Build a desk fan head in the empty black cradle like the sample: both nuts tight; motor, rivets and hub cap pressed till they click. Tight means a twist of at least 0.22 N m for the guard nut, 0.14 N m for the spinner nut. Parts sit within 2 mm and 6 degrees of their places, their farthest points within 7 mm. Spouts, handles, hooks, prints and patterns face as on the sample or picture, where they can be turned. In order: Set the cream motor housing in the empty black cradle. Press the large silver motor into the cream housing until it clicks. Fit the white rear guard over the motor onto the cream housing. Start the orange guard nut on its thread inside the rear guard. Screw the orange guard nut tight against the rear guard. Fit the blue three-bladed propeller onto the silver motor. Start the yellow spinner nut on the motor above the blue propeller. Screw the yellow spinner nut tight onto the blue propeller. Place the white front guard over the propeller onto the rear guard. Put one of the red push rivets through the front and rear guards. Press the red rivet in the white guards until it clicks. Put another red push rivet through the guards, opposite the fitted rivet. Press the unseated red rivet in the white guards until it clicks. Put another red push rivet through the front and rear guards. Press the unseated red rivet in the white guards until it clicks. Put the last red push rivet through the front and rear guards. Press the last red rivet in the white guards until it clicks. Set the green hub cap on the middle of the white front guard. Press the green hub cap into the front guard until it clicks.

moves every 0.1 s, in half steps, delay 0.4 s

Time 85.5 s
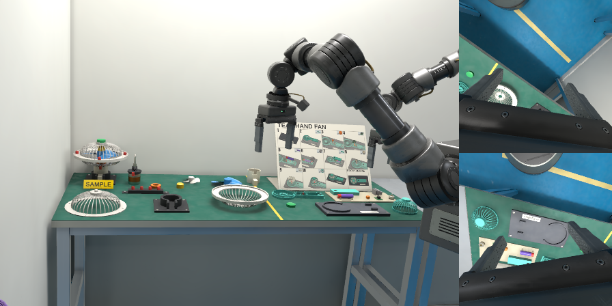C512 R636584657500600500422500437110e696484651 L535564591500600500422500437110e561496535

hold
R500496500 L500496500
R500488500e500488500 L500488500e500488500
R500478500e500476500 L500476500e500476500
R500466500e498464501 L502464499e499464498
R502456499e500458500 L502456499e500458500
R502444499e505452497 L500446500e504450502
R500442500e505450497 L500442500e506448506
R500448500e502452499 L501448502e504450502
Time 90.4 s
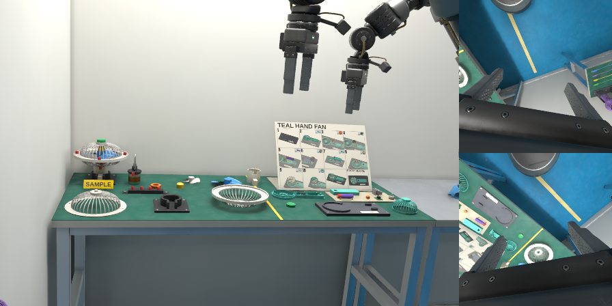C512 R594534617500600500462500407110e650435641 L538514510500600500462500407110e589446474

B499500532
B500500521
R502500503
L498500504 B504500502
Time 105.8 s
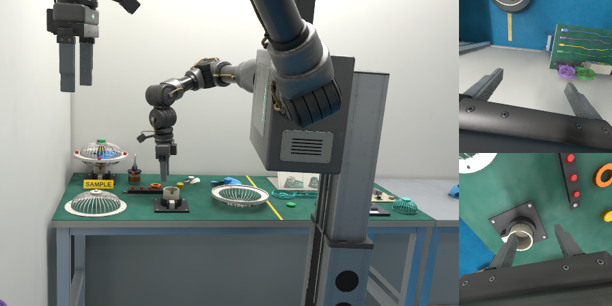C512 R448612662508600501497500600065e480517702 L437514451500600500508500400110e499446441

R415460611502504506500
R421476602502504506500
R430500587503504508500
R448522559503504508500
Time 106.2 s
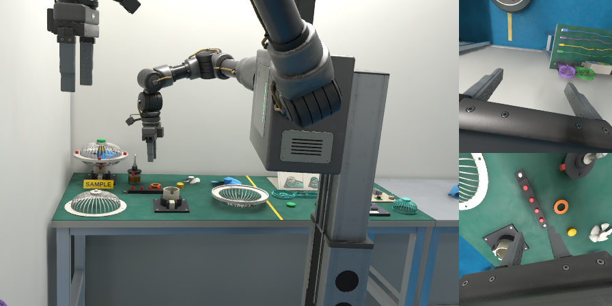C512 R430600685507600500503500600042e479508701 L437514451500600500508500400110e499446441

R472536530502504506500
R491534511
hold
hold
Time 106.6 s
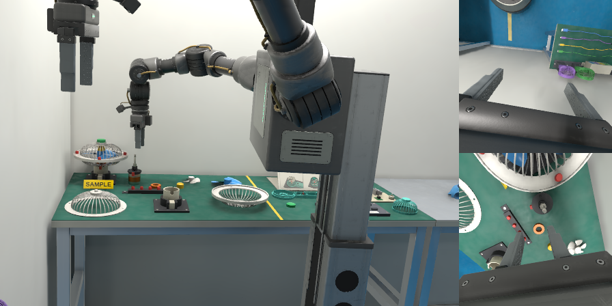C512 R414594705502600499506501600042e470507694 L437513451500600500508500400110e499446441

hold
hold
hold
hold
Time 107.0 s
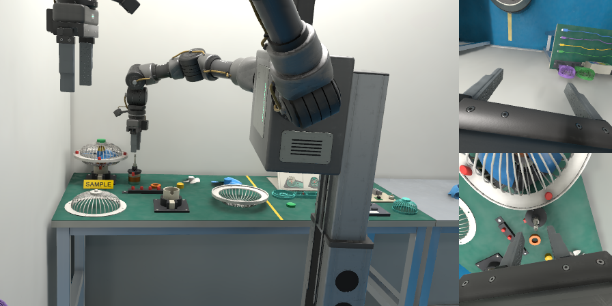C512 R411600709500600499508501600042e466511691 L437514451500600500508500400110e499446441

R500514500
R500530500
R498552501
R497566502
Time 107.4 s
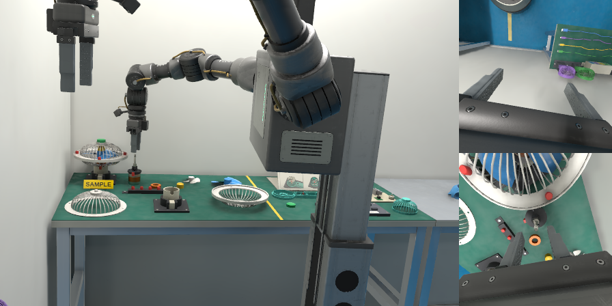C512 R411600709500600500508500600042e466511692 L437514451500600500508500400110e499446441

R497570502
R498562501
R500546500
R502530499500500500460
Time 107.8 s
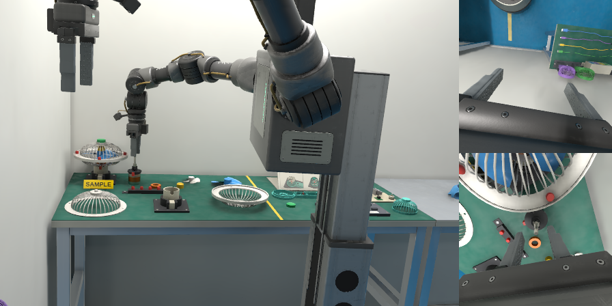C512 R411605709500600500508500600042e465514691 L437514451500600500508500400110e499446441

R502516499500500500460
R500506500500500500460
R500500500500500500471
hold
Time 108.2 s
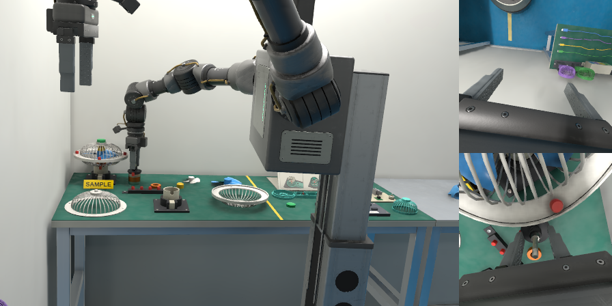C512 R410618710500600500508500600042e463522687 L437514451500600500508500400110e499446441

hold
R500496500
R500482500
R500460500
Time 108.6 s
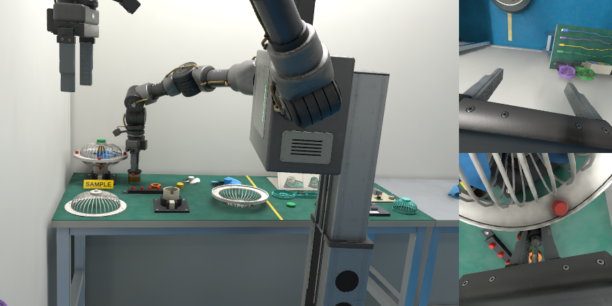C512 R410620710500600499508500600021e462524687 L437514451500600500508500400110e499446441

R500426500
R502398496
R508396490501494502500
R518414476500488500500
R541436446500484500500
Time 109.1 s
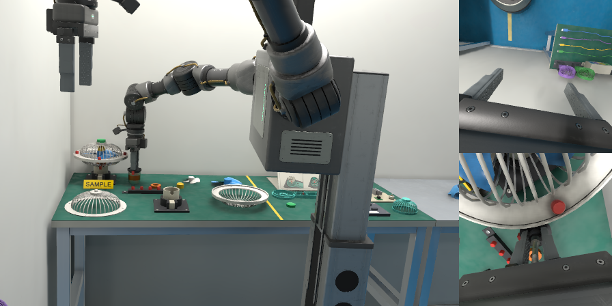C512 R410617710500600500508500600021e463522688 L437514451500600500508500400110e499446441

R562448416500482500500
R581462394500486500500e571476549
R589472381499490498500e558480536
R593484376e543486525
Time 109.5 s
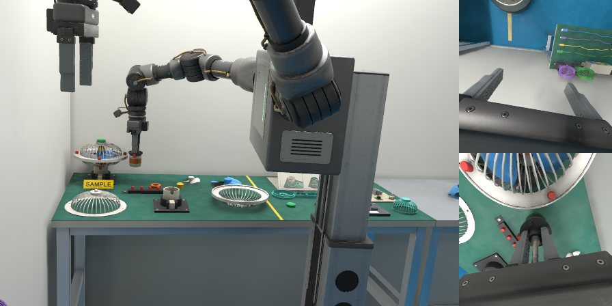C512 R412599708500600500504500600021e468510693 L437514451500600500508500400110e499446441

R594494378e531492518
R594504378
R594512380
R587530389499496498500
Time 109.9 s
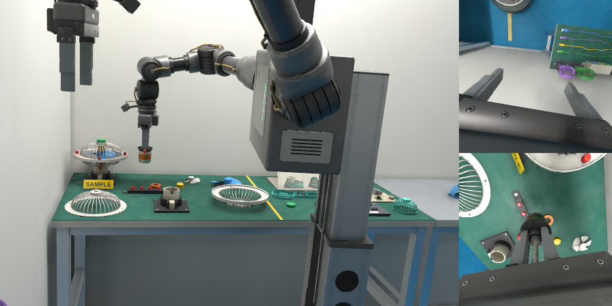C512 R425591689499600501495499600021e482504703 L437513452500600500508500400110e499446441

R579544405499494498500
R552548437
R526544466497498499500
R508528490497498499500
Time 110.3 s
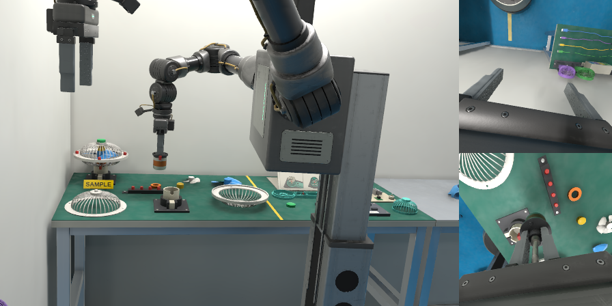C512 R443591666500600501494499600021e485504704 L437514451500600500508500400110e499446441

R503512498
hold
hold
hold
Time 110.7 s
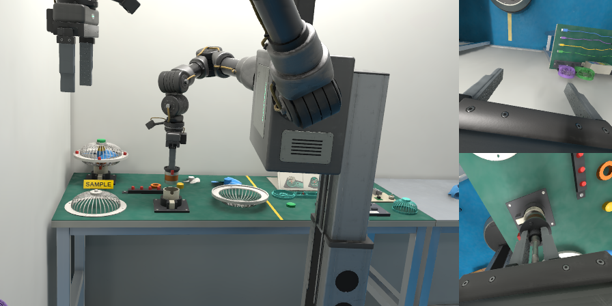C512 R454600652500600501491499600021e479508701 L437514451500600500508500400110e499446441

hold
R500510500
R500524500
R502536499e487510492
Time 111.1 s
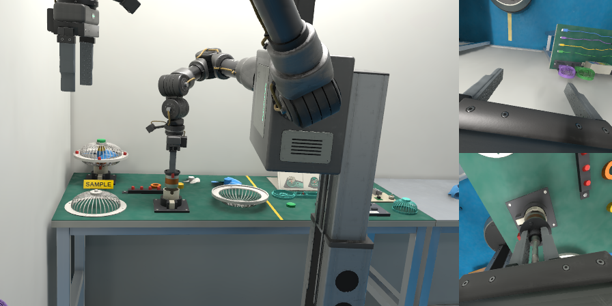C512 R455602652500600500490500599021e479509702 L437514451500600500508500400110e499446441

R501540497e487514492
R499542498e488520493
R500542500e492522496
R500530500
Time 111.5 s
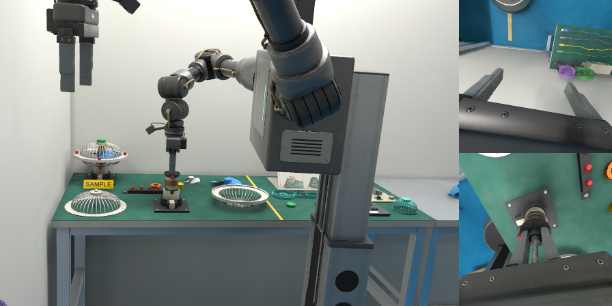C512 R455604652500600500490500600021e479510701 L437514451500600500508500400110e499446441

R503522501
hold
hold
R502510499
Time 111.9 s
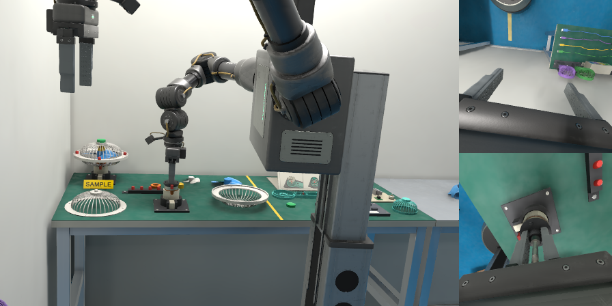C512 R454613651500600500490500599021e476514700 L437514451500600500508500400110e499446441

hold
hold
R503504501
R503498501502498499500
